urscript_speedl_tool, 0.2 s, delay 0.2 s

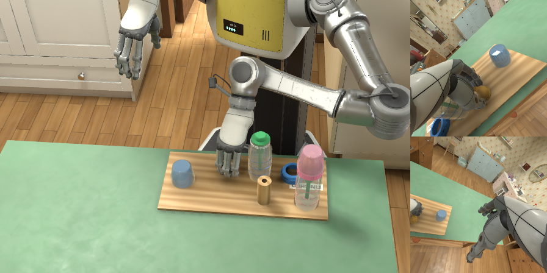R -174 829 1126, 0 100 0, -47 0 -88, 104, tips 9 -10 133, 25 112 135, 7 113 135, -11 113 131. L 12 1075 1015, 0 100 0, 31 0 95, 35, tips 14 -26 135, 25 -78 135, 6 -76 136, -11 -78 131. Camera 1106, -3 70 72, 100 4 0

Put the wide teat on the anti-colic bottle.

speedl(in_tool([0.000, 0.000, 0.000, 0.00, 0.00, 0.00]), a=5) # right
rq_move(0) # right
set_thumb([0.000, 0.000, 0.000]) # right
set_index([0.000, 0.000, 0.000]) # right
set_middle([0.000, 0.000, 0.000]) # right
set_ring([0.000, 0.000, 0.000]) # right
speedl(in_tool([0.000, 0.000, 0.000, 0.00, 0.00, 0.00]), a=5) # left
rq_move(219) # left
set_thumb([-0.004, 0.008, 0.000]) # left
set_index([0.000, -0.006, -0.005]) # left
set_middle([0.000, -0.010, -0.004]) # left
set_ring([0.000, 0.021, 0.000]) # left
